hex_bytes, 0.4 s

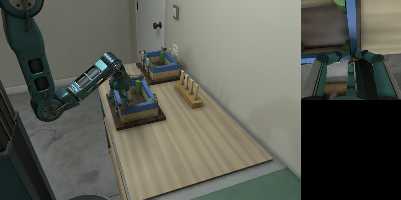R -132 578 827, 0 100 0, -29 0 -96, 31, tips 0 -23 153, 20 11 153, -23 13 153. Base. Camera 709, -1 56 83, 100 2 0

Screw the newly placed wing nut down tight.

81F80B8017FD800B1FCFB80080080080080080082E7EB7F4800800800
